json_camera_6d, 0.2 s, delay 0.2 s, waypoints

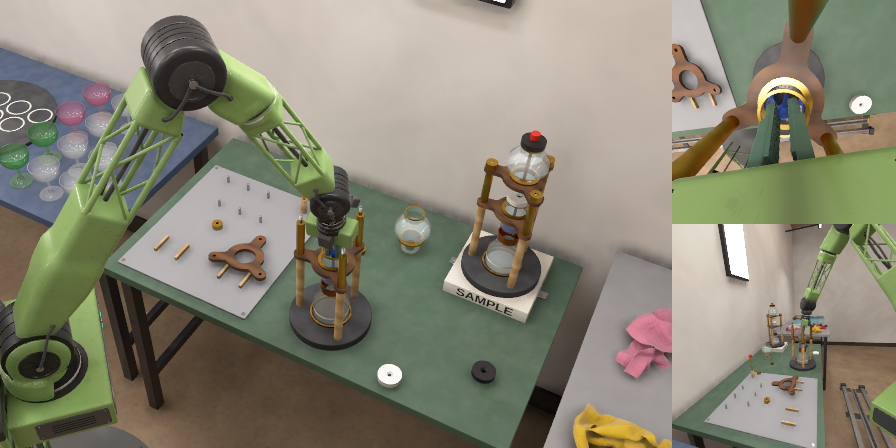R -5 74 1849, 4 58 81, 92 29 -25, 13. Base. Camera 1556, 4 -72 -69
{"arm": {"position": [-0.005, 0.074, 1.849], "rotation": [0.384, -0.761, 0.523, 0.923, 0.293, -0.252], "gripper": 0.013}, "base": [0.000, 0.000, 0.000]}

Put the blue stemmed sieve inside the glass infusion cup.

{"arm": {"position": [-0.005, 0.074, 1.850], "rotation": [0.383, -0.755, 0.532, 0.923, 0.292, -0.250], "gripper": 0.019}, "base": [0.000, 0.000, 0.000]}
